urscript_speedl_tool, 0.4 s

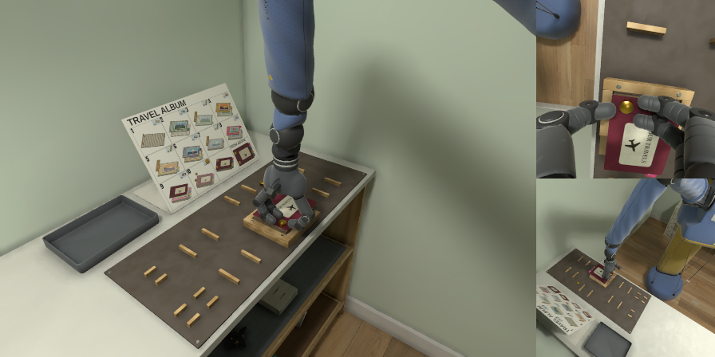R 40 592 720, 0 100 0, -85 0 53, 27, tips 0 -25 159, 15 26 160, -15 23 160. Base. Camera 633, 0 53 85, 100 0 0

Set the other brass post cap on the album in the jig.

speedl(in_tool([0.001, -0.001, -0.007, 0.00, 0.00, 0.00]), a=5)
rq_move(212)
set_thumb([0.000, 0.000, 0.000])
set_index([0.000, -0.005, 0.000])
set_middle([0.000, 0.000, 0.000])
set_base([0.000, 0.000, 0.000])
